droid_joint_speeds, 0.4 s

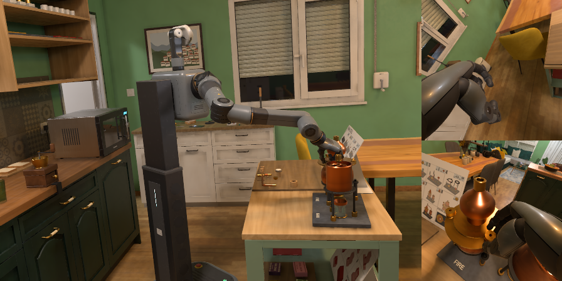R joints -47 56 38 88 95 -42 3, 277 -721 1005, 29 31 -91, 73 -68 0, 27, tips 17 26 123, 26 69 125, 6 68 125, -13 40 67. L joints 10 37 10 126 39 -97 13, 521 351 1168, 0 0 -100, -100 9 0, 17, tips 17 -23 108, 26 -69 109, 6 -44 75, -13 -40 67. Torso joints 811. Base. Camera -1166 -1653 1464, 63 75 -20, 75 -65 -8

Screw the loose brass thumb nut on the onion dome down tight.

[-0.15, -0.02, -0.05, 0.21, -0.34, 0.24, 0.57, 0.82, 0.000, 0.011, -0.002, -0.001, -0.014, -0.002, 0.000, -0.012, -0.003, 0.000, 0.000, 0.000, 0.00, 0.00, 0.01, 0.00, 0.01, 0.00, 0.00, 0.82, 0.000, 0.000, 0.000, 0.000, 0.000, 0.000, 0.000, 0.000, 0.000, 0.000, 0.000, 0.000, -0.001, 0.000, 0.000, 0.000]
